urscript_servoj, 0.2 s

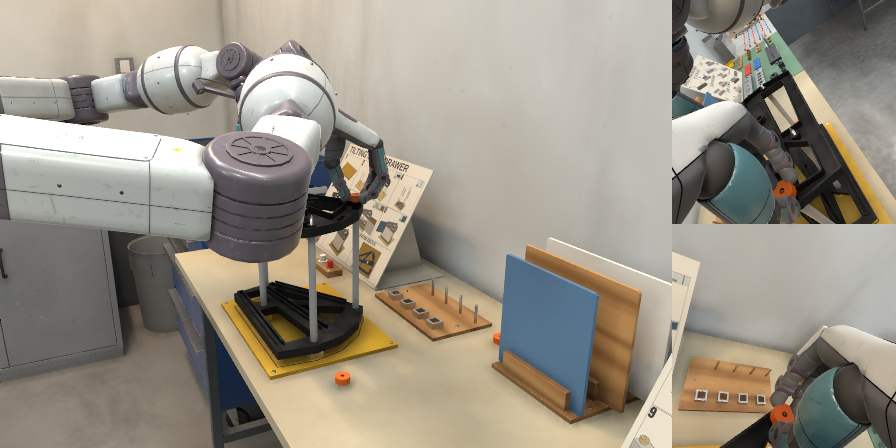R joints 103 24 -71 96 42 -105 85, 807 -18 275, 0 1 -100, 89 -45 -1, 14, tips 21 42 152, 34 76 154, 8 75 153. L joints 103 54 -71 103 108 -71 -39, 677 162 276, 0 0 -100, -8 100 0, 14, tips 23 -42 152, 34 -76 154, 8 -77 154. Torso joints 464. Base. Camera 330 -981 547, 40 87 -30, 91 -42 -1
servoj([1.7948, 0.4165, -1.2329, 1.6763, 0.7398, -1.8366, 1.4905]) # right
rq_move(226) # right
set_thumb([0.021, 0.042, 0.152]) # right
set_index([0.034, 0.076, 0.154]) # right
set_middle([0.008, 0.075, 0.153]) # right
servoj([1.8054, 0.9388, -1.2449, 1.8017, 1.8897, -1.2434, -0.6861]) # left
rq_move(226) # left
set_thumb([0.023, -0.042, 0.152]) # left
set_index([0.034, -0.076, 0.154]) # left
set_middle([0.008, -0.077, 0.154]) # left
set_torso([0.464])
set_base([0.000, 0.000, 0.0000])

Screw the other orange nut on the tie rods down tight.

servoj([1.8421, 0.3398, -1.2922, 1.5818, 0.7732, -2.0140, 1.7916]) # right
rq_move(255) # right
set_thumb([0.023, 0.046, 0.151]) # right
set_index([0.033, 0.074, 0.154]) # right
set_middle([0.008, 0.073, 0.152]) # right
servoj([1.7744, 0.8515, -1.1903, 1.6875, 1.9939, -1.4519, -1.0091]) # left
rq_move(255) # left
set_thumb([0.023, -0.047, 0.151]) # left
set_index([0.034, -0.074, 0.153]) # left
set_middle([0.008, -0.074, 0.153]) # left
set_torso([0.465])
set_base([0.000, 0.000, 0.0002])
